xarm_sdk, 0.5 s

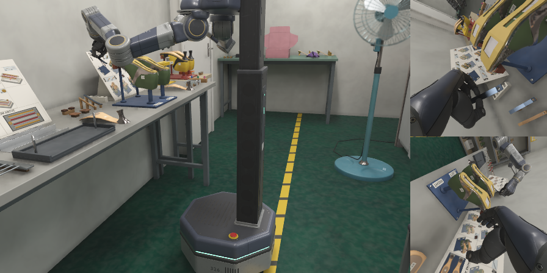R 464 -308 1123, 50 0 -86, 0 100 0, 70, tips 15 4 124, 21 89 125, 4 89 125, -13 90 122, -27 90 109. L 623 126 1094, 49 0 -87, 0 100 0, 1, tips 17 -34 107, 19 -56 108, 6 -45 63, -10 -43 56, -22 -41 51. Base. Camera -380 1421 1203, 31 -89 -32, -95 -32 -3
right.set_servo_cartesian([463.8, -308.1, 1123.1, 179.9, 30.3, -179.9])
right.set_gripper_position(620)
right.move_thumb(14.8, 4.1, 124.0)
right.move_index(21.1, 89.1, 125.4)
right.move_middle(4.5, 89.0, 125.4)
right.move_ring(-12.5, 89.9, 121.9)
right.move_little(-27.1, 89.6, 109.0)
left.set_servo_cartesian([623.4, 126.0, 1093.9, -179.8, 29.1, -179.8])
left.set_gripper_position(10)
left.move_thumb(17.1, -34.2, 106.5)
left.move_index(18.8, -55.8, 107.6)
left.move_middle(6.4, -44.8, 63.0)
left.move_ring(-10.3, -42.7, 56.0)
left.move_little(-22.1, -41.3, 51.3)
base.move(0.0, 0.0, 0.0)

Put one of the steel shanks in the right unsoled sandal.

right.set_servo_cartesian([463.8, -308.1, 1123.0, 179.9, 30.3, -179.9])
right.set_gripper_position(623)
right.move_index(21.1, 89.7, 125.3)
right.move_middle(4.5, 88.9, 125.4)
right.move_ring(-12.4, 90.5, 121.9)
right.move_little(-27.5, 91.5, 109.0)
left.set_servo_cartesian([549.2, 40.6, 1123.6, -179.7, 29.0, -179.8])
left.set_gripper_position(0)
left.move_thumb(17.7, -40.1, 103.5)
left.move_index(19.6, -52.0, 106.0)
left.move_middle(6.4, -44.8, 62.9)
left.move_ring(-10.4, -42.9, 55.7)
left.move_little(-21.5, -41.3, 51.6)
